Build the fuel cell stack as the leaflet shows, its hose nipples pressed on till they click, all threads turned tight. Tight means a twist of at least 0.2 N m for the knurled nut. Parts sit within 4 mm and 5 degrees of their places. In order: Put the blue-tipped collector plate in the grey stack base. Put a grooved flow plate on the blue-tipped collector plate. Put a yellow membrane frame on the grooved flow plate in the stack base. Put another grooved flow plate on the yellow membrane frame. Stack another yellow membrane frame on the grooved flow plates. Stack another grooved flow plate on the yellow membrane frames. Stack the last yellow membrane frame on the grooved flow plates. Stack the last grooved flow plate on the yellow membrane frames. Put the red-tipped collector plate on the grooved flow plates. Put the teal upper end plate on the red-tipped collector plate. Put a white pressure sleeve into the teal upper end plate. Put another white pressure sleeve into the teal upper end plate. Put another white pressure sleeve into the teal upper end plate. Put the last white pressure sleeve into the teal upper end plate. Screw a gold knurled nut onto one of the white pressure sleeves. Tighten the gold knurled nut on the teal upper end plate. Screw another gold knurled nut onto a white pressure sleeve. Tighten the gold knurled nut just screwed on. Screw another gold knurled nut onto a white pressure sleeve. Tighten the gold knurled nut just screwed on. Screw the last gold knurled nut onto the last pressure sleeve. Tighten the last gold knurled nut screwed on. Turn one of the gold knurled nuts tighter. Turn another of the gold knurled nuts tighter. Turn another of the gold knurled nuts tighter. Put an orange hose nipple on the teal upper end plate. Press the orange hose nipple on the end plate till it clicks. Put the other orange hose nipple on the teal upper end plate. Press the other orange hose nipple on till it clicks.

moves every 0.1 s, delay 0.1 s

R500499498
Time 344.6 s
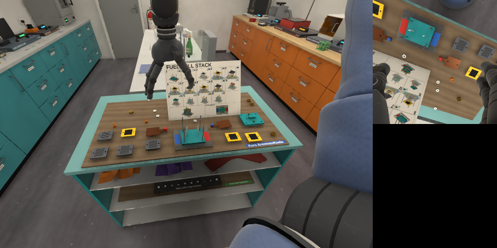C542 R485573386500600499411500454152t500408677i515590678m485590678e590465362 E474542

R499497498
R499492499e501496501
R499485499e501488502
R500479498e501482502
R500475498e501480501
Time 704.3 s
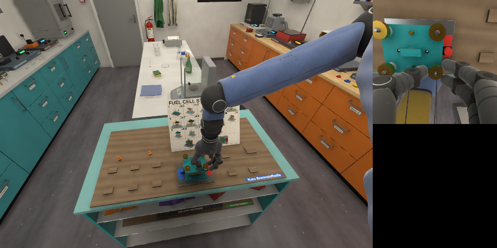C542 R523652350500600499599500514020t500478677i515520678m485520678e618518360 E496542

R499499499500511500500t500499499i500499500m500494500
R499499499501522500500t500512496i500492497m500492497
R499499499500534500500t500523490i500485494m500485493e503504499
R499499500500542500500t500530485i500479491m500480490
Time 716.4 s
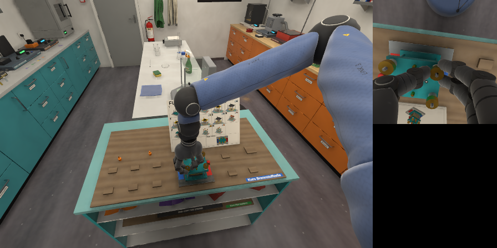C542 R503653346500600500403500476011t500482676i515514677m485517678e599526369 E496542

hold
R499499499500504500500t500520491i500487494m500483493
R499498499500506500500t500507497i500495498m500494498
R499497499500507500500t500499500i500501500m500501500
R499495499500503499500t500498500i500502500m500501500
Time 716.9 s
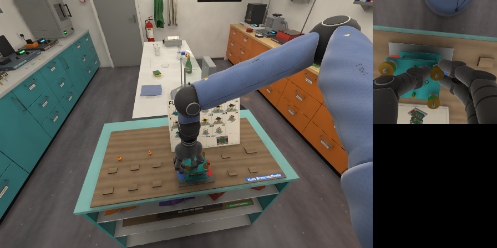C542 R503652346500600500402500481012t500482676i515515677m485518678e600526369 E496542

R499491500500490499500t500497500i500503500m500502500
R498486500500474500500t500497500i500503500m500502500e503486496
R499483499500462500500
R499482499500455499500t500499500i500503500m500502500
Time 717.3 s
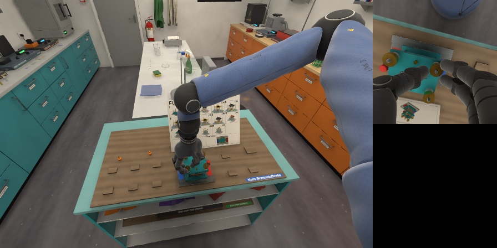C542 R503649346500600500409500459019t500478676i515518678m485521678e599523368 E496542

R499485500500452499500i500503500e503486496
R500490502500451499500t500499500i500503500e504487496
R502494504500452500500e507491495
R505497505500453500500
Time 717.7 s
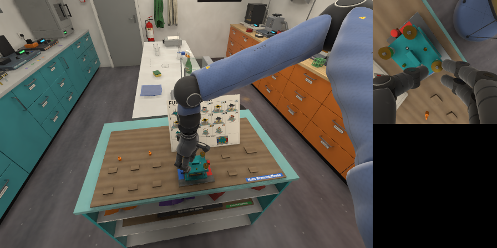C542 R503643348500600500457500410022t500477676i515521678m485522678e600516366 E496542

R507499507500454499500
R508499508501455499500
R508499509501455500500e512494494
R509498510500455500500
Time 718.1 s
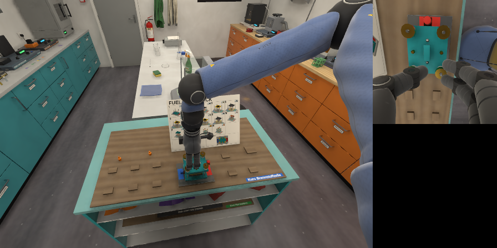C542 R506643351500600500522500403023t500476676i515522678m485522678e603514365 E496542

R511498511500455499500
R511499512500455499500
R511499512501456499500e514496494
R511499512501457500500e513495493
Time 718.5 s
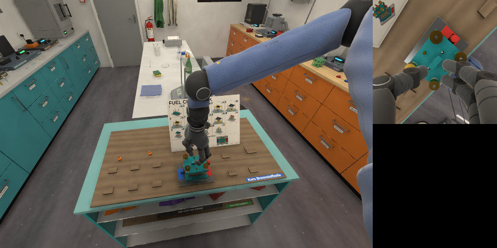C542 R511643356500600500577500437023t500476676i515522678m485522678e608512362 E496542

R511499511500457500500e513495493
R511499510500456499500e512497494
R511499510500455499500e511496494
R509498509500454500500e508496494
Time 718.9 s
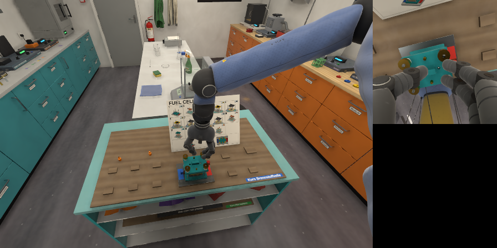C542 R516644362500600500600500495023t500476676i515522678m485522678e612510360 E496542

R508498508500454500500e508495494
R507500506501453499500e505496496
R505502504501453499500e503498498
R503504502500454500500e500499499
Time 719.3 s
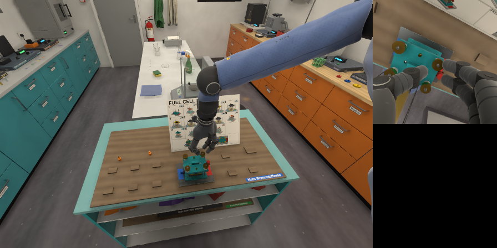C542 R520644365500600500580500559023t500476676i515522678m485522678e614507358 E496542

R501509500500456500500e498501501
R500515499500460500500e497505503
R499516499500471500500
R499513499500483500500
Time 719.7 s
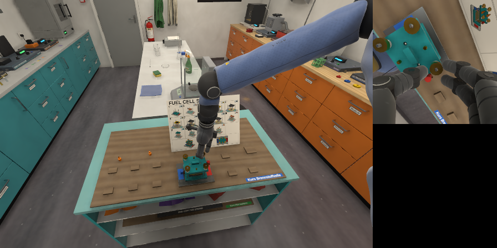C542 R520649366499600499532501595023t500476676i515522678m485522678e613507358 E496542

R500507499501492500500
hold
R499499498
hold
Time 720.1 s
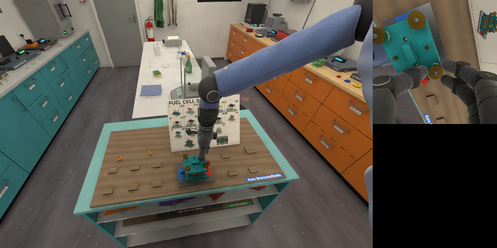C542 R520652366499600500522500598023t500476676i515522678m485522678e612509359 E496542

hold
hold
R498499499500501499500t500504501i500496501m500494500
R498498499500503500500
R498498499500506500500t500504500i500495500m500494500
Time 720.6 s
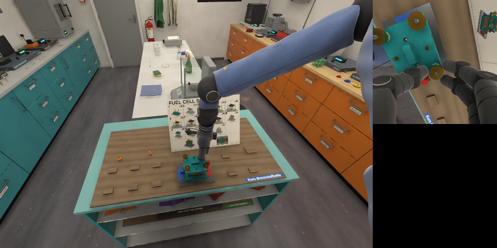C542 R520652366500600500523500597020t500478677i515521678m485520678e612509360 E496542

R499499499500511500500t500500499i500494500m500499500
R499499499500523500500t500505498i500496498m500496498
R499499499500534500500t500512496i500492497m500490496
R499499499500542500500t500518493i500489495m500486494e506507500
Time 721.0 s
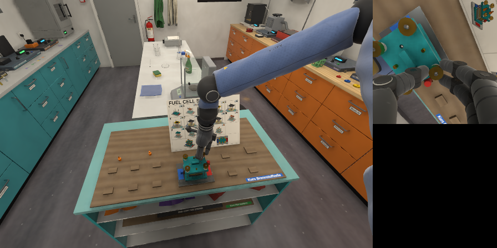C542 R520652366500600500546500589015t500480676i515517678m485517678e613510360 E496542

R498498499500546500500t500519492i500487495m500486495
R498498500500548500500m500487495
R499498500500550500500e508509500
R499498500501550501500
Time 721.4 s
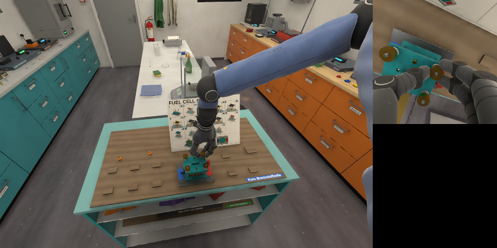C542 R520652366500600499592500540012t500482676i515516678m485515678e614513360 E496542

R499498500501550500500
R499498500500551500500e506508500
R499498500500551500500
R500498500500550500500
